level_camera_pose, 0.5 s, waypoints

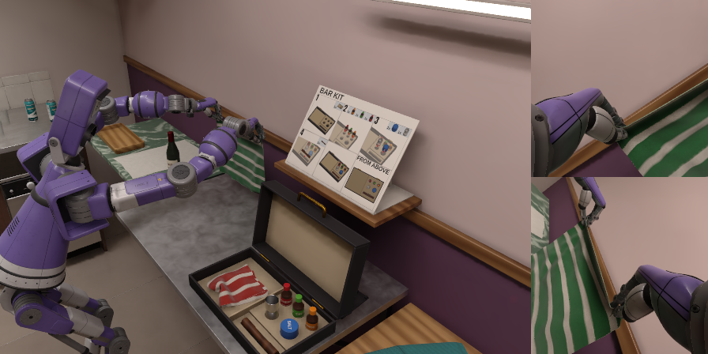R -34 745 1674, 45 82 36, 5 -42 91, 0, tips 12 40 124, 24 47 125, 3 51 126, -12 47 122. L -210 746 1916, 46 82 34, -67 57 -48, 0, tips 16 -39 125, 20 -51 126, 4 -48 126, -12 -47 121. Base. Camera 1077, 0 48 88, 100 0 0
R492686669545582536505458591000t500500500i500500500m500500500r500500500 L448686729546582534433557452000t500500500i500500500m500500500r500500500 B500500500

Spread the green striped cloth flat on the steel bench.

R484706662547582533505460591000t505523490i495488494m501492496r500501500 L439707723546582534434557452000t502476490i499515494m501508496
